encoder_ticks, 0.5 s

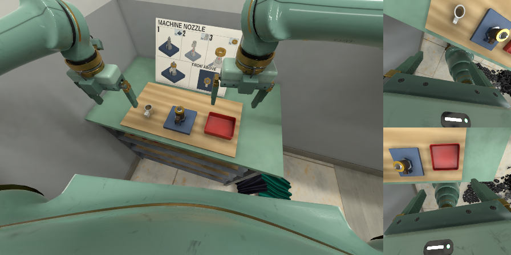R joints 108 30 -92 116 135 -109 119, 399 -90 253, 0 0 -100, 1 -100 0, 110. L joints 85 65 -70 127 135 -125 105, 381 278 226, -1 0 -100, 0 -100 0, 110. Torso joints 328. Base. Camera 135 7 546, 48 5 -87, 11 -99 0
3278,2393,1004,3364,3580,813,3407,110,3010,2788,1257,3495,3587,626,3245,110,328,0,0,2048

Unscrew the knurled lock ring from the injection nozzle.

3274,2324,981,3301,3556,845,3475,64,2956,2807,1271,3475,3523,656,3179,64,328,0,0,2048
